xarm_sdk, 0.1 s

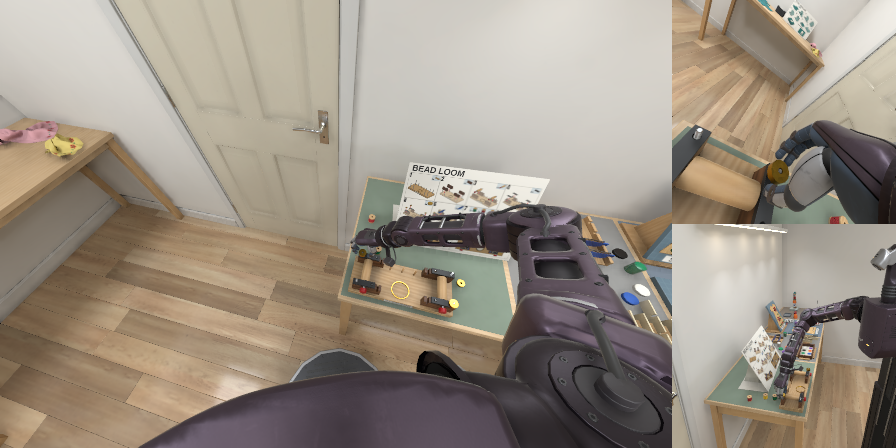R 454 -149 87, -1 0 -100, 59 81 -1, 31, tips 13 17 104, 20 61 105, 5 61 105, -8 35 53, -19 33 47. Base. Head -8 55. Camera 122 -13 747, 57 -8 -82, -14 -99 0
arm.set_servo_cartesian([454.3, -148.7, 86.7, -179.6, -0.5, 143.9])
arm.set_gripper_position(324)
arm.move_thumb(12.9, 17.4, 104.2)
arm.move_index(20.2, 60.7, 105.3)
arm.move_middle(4.8, 60.8, 105.2)
arm.move_ring(-8.3, 34.6, 52.8)
arm.move_little(-18.5, 33.2, 47.0)
base.move(0.0, 0.0, 0.0)
head.move(-8.1, 55.0)

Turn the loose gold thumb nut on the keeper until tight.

arm.set_servo_cartesian([456.3, -150.0, 87.1, -179.1, -0.4, 154.4])
arm.set_gripper_position(319)
arm.move_thumb(12.7, 17.4, 104.1)
arm.move_index(20.2, 60.0, 105.3)
arm.move_middle(4.8, 60.9, 105.1)
arm.move_ring(-8.3, 34.9, 53.8)
arm.move_little(-18.4, 33.2, 47.3)
base.move(0.0, -0.1, 0.0)
head.move(-8.2, 54.9)
